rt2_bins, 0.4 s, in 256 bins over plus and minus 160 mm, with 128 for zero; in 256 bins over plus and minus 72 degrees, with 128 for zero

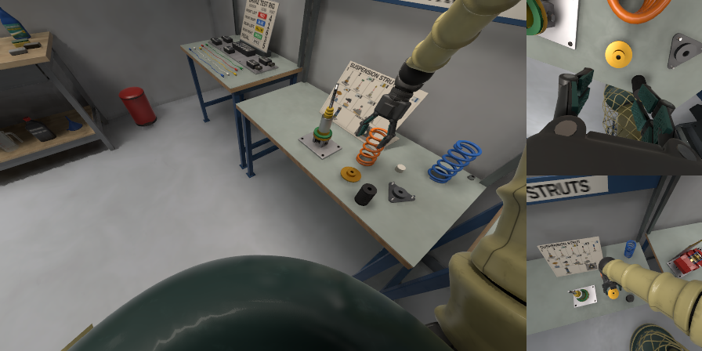R 702 -366 207, -19 21 -96, -75 -66 0, 75. Base. Camera 127 3 660, 63 4 -77, 6 -100 0

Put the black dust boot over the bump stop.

0 74 124 95 116 118 153 85 128 128 128
